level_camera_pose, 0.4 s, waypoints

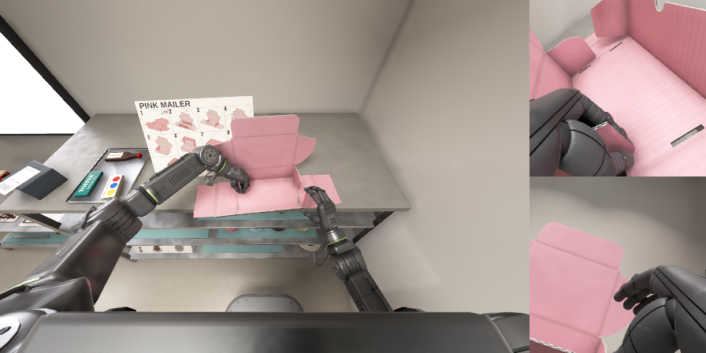R 133 492 290, -48 40 78, 9 -87 49, 64, tips 13 2 105, 18 79 105, 3 79 105, -10 79 102, -23 79 90. L -90 578 384, 2 99 -14, -99 0 -15, 0, tips 13 -32 103, 18 -42 105, 4 -40 103, -9 -39 101, -23 -44 91. Base. Head 0 52. Camera 1452, 0 78 62, 100 0 0
R533623323452540578509413549064t500500500i500500500m500500500r500500500l500500500 L477644346502599486401500485000t500500500i500500500m500500500r500500500l500500500 B500500500 E500500

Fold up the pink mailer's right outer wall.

R546623329458552574504419559066t500499500i499500500l500501499 L477647346502599483401499484000t505467481i498518491m500506497r500501500
